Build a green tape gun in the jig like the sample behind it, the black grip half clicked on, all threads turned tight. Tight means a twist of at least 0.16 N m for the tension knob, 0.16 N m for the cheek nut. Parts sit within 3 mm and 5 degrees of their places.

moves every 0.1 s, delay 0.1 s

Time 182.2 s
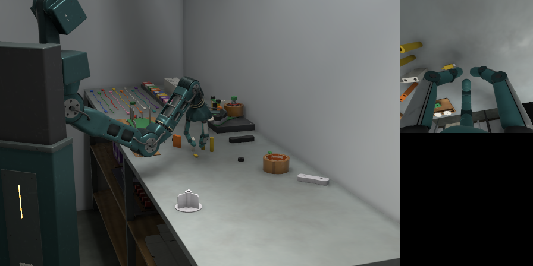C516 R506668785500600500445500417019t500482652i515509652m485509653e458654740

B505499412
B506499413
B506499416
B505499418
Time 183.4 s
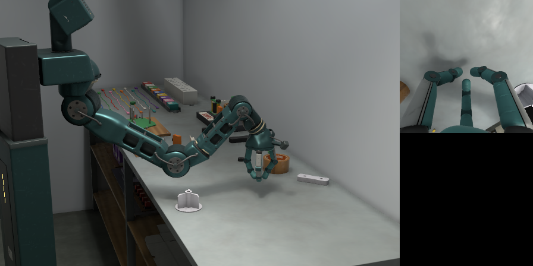C516 R550668693500600500405500469019t500482652i515509652m485509653e483654689

B503499459
B502499466
R500500501500499500500 B501499473
B501499480
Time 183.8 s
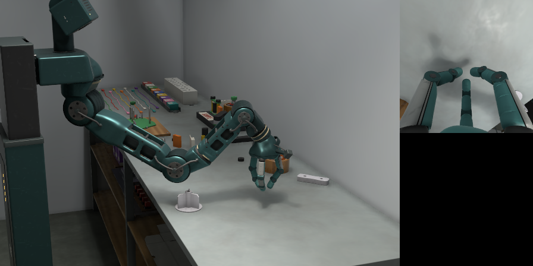C516 R551668676500600500402500480019t500482652i515509652m485509653e484654681

B501499487
R500499501
hold
hold
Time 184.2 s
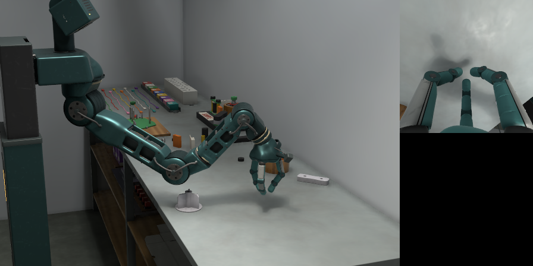C516 R551668672500600500402500482019t500482652i515509652m485509653e484654679

hold
hold
R505500507500499498500t500502500i499499500m502499500 B500500500
R511499516501497496500t500505500i496498500m505497500
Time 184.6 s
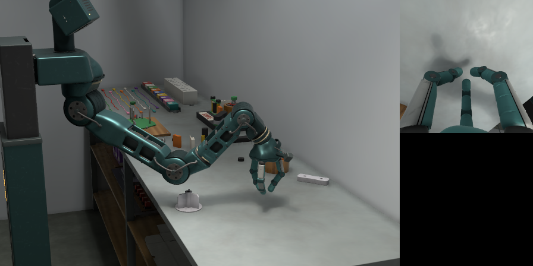C516 R551668672501600500402501482019t500482652i515509652m485509653e484654679

R519498529502495493500
R526497538502494490500t500505500i496498500m505497500
R532497546503492488500t500505500i496498500m505497499
R534497549503491487500t500505500i496498500m505497499
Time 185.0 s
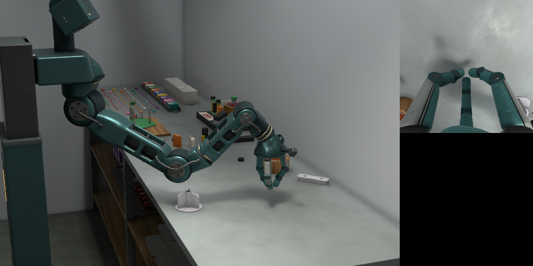C516 R560667685512599503404512475008t500488652i511506652m490506653e486653686

R535497550504491486500t500505500i496498500m505497500
R535497550505492486500t500505500i496498500
R535497551505492487500i496497500
R535497551506491487500t500504498i496498498m505497497
